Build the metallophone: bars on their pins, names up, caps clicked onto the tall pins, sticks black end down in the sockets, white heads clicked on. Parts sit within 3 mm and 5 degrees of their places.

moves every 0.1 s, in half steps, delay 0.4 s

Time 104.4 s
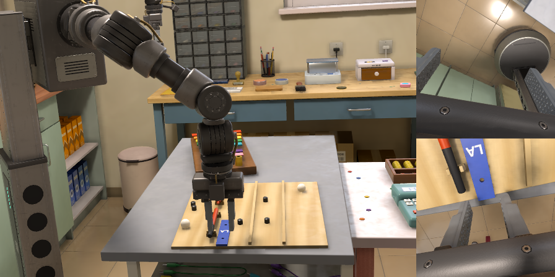C515 R497639562500600500599500487037e451529573 L448565836500600500512500401110e390480853

R500524500
R499532502496498501500
R500534500
R500530500
R500524500
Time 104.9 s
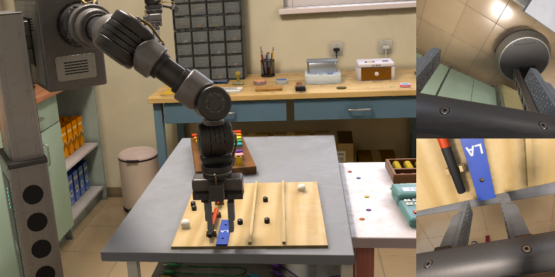C515 R497641562500600499599500488037e453529574 L448564836500600500512500401110e390480853

R500514500
hold
hold
R500500500500500500484
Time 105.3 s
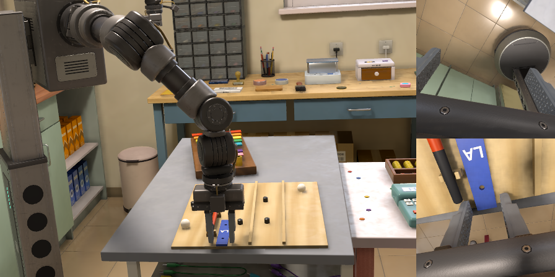C515 R498647563500600497599500488037e458531576 L448565836500600500512500401110e390480853

hold
hold
hold
hold
hold
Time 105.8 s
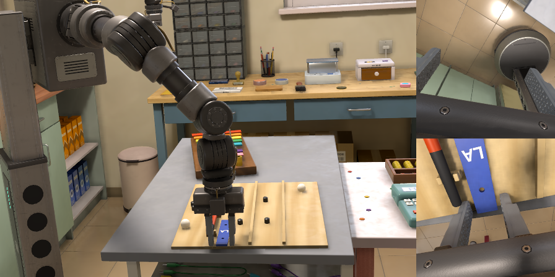C515 R497648562500600498599500488035e458531576 L448565836500600500512500401110e390480853

R501480503498500499494
R501460509500498500500
R504448539500488500500
R506448571500478500500
R512460599500470500500
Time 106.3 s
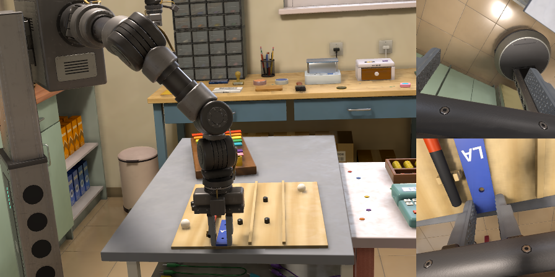C515 R497648562500600497599500488025e457531576 L448565836500600500512500401110e390480853

R513474609502466501500
R515486616501464503500
R514490618501462503500
R514492618502462501500
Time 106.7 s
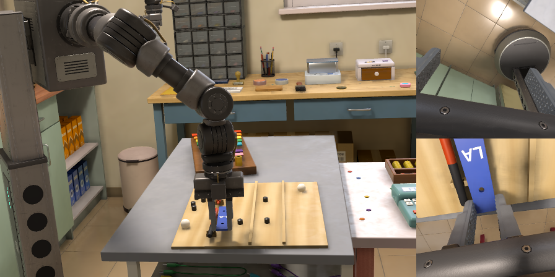C515 R499638572501600497600499498025e452528573 L448564836500600500512500401110e390480853

R513494620502462501500
R512494618502464501500
R513494620502462501500
R513494620502462501500
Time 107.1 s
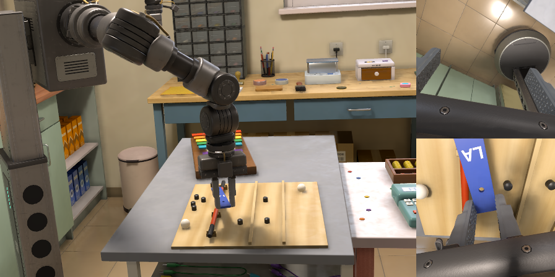C515 R501636591500600497598500520025e456528575 L448565836500600500512500401110e390480853

R514494618502464501500
R514494618502464501500
R513492620502462501500
R513492620500462500500e576516577
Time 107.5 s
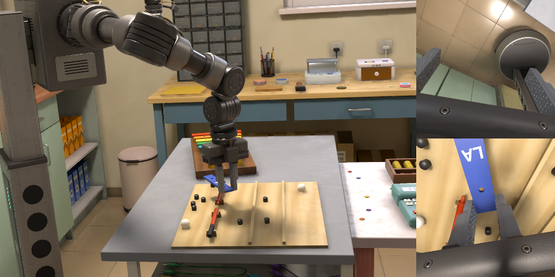C515 R504634618501600498588500548025e470532583 L448565836500600500512500401110e390480853

R514492618500464500500e575510585
R514494618499464502500
R514494618501462503500
R514494618502462501500
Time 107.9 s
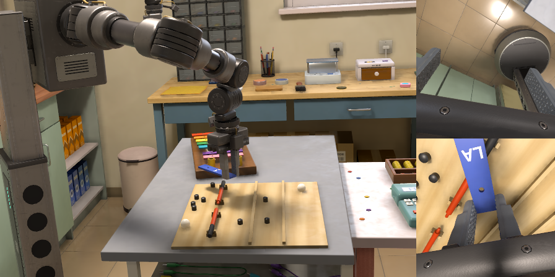C515 R507633639501600499575500566025e481535592 L448565836500600500512500401110e390480853

R512492618502464501500e558490607
R512492619500464500500e554484612
R514492618500462500500e546484616
R512494618500462500500e538482617
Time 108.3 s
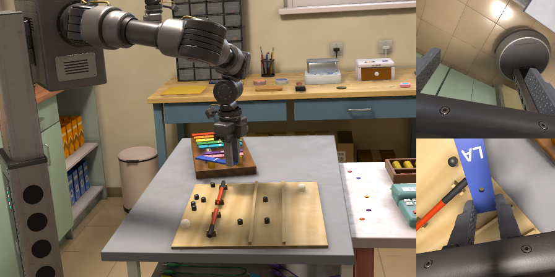C515 R510632662500600499556500583025e495538610 L448565836500600500512500401110e390480853

R514494618502464501500e531472624
R512496613502466501500e524440638 Le500498500
R512498607502466501500e512412649
R511500594500470500500e499410653
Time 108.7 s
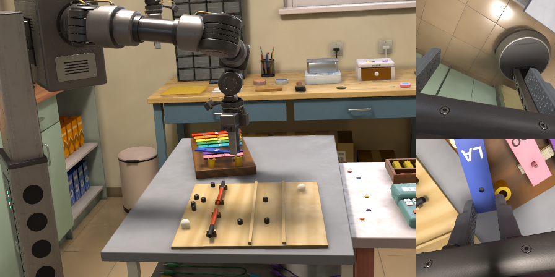C515 R513631685500600500533500594025e506536632 L448565836500600500512500401110e390480853

R510504579500474500500e486432632
R509514557500482500500e484466602
R506520533500488500500e487490565
R503516516e493500534
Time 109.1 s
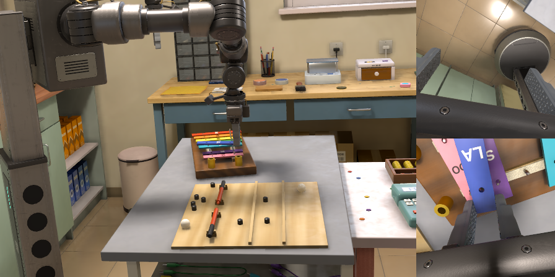C515 R516630711500600500506500600025e511521666 L448564836500600500512500401110e390480853

hold
hold
R498500499
hold
